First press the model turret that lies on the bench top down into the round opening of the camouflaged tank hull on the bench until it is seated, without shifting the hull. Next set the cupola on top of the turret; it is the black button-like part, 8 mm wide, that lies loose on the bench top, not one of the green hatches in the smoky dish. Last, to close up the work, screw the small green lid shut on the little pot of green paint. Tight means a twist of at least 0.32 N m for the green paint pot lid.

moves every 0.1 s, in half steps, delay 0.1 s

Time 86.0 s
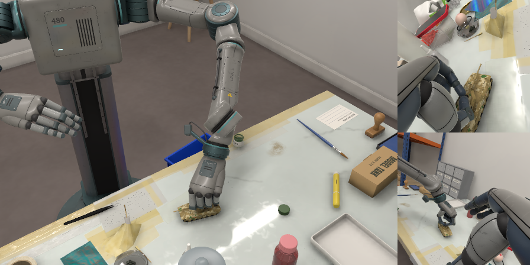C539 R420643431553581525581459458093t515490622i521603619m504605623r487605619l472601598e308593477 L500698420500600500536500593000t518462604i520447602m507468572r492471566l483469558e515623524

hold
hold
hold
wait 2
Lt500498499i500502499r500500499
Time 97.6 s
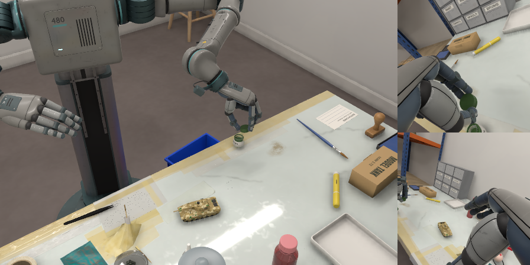C539 R420643431553581525581459458093t515490622i521603619m504605623r487605619l472601598e308593477 L530681482511599489402512514021t515473622i524438623m506436622r492471564l483469556e522624575

L493504524518490519500
L498502509
hold
hold
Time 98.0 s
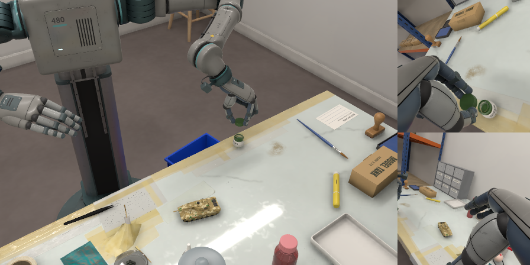C539 R420643431553581525581459458093t515490622i521603619m504605623r487605619l472601598e308593477 L528682487500600499400500508021t515473622i524438623m506436622r492471564l483469556e522624575

L501524494
L500544490
L500540492
L501524496
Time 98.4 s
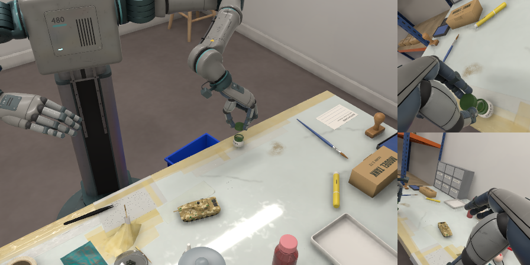C539 R420643431553581525581459458093t515490622i521603619m504605623r487605619l472601598e308593477 L528687486500600500400500508021t515473622i524438623m506436622r492471564l483469556e522625573

L500512500
hold
hold
hold
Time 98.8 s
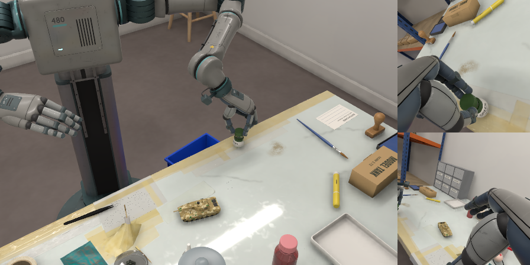C539 R420643431553581525581459458093t515490622i521603619m504605623r487605619l472601598e308593477 L528690485500600500400500509021t515473622i524438623m506436622r492471564l483469556e522626572

L500502500t502489497
L500506502
L500510500
L500514500
L500514500
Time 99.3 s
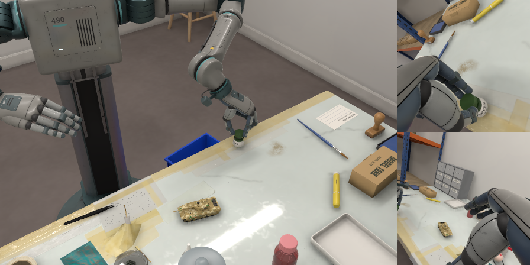C539 R420643431553581525581459458093t515490622i521603619m504605623r487605619l472601598e308593477 L528692485500600500400500509021t516474622i524438623m506437622r492471564l483469556e523626572

L500510500
hold
hold
hold
hold
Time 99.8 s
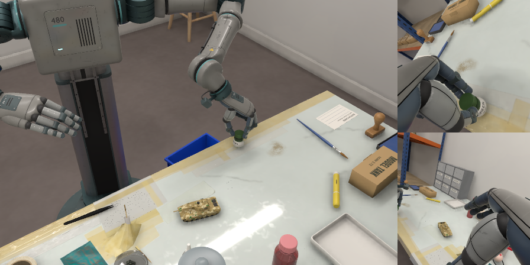C539 R420643431553581525581459458093t515490622i521603619m504605623r487605619l472601598e308593477 L529693485500600500400501509021t516474622i524438623m506437622r492471564l483469556e523626572

L498508500502522502500t501482495i498508498m500508498l501500501
L498512498500562502500t501479493i498511497m500510497
L498512498500592500500t501478492
L496512499500602500500m499510496
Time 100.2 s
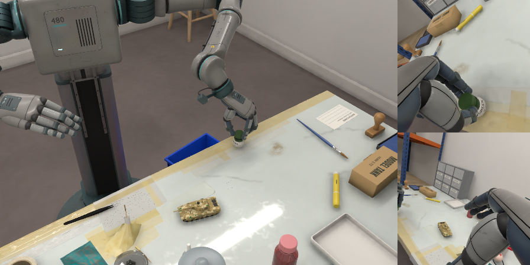C539 R420643431553581525581459458093t515490622i521603619m504605623r487605619l472601598e308593477 L529693485500600500407500538020t516473622i523438623m506437622r492471564l483469556e521625577

L496512499498602500500
L496512499498602502500
L496512499497596505500
L496512499496586511500
